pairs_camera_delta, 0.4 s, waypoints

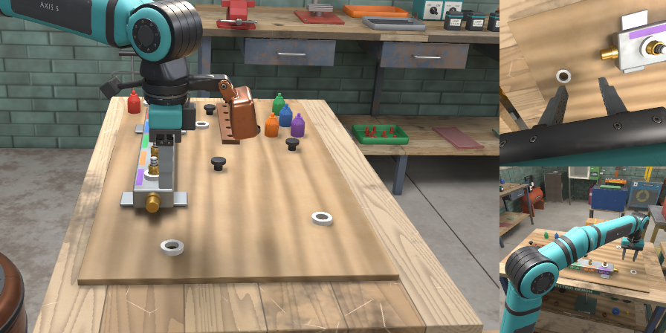R -132 10 976, -5 92 40, -10 -40 91, 49. Camera 525, 5 -92 -40

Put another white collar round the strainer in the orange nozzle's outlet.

position x=+10 y=+78 z=-17 rotation rx=-0.2 ry=+0.0 rz=+0.0
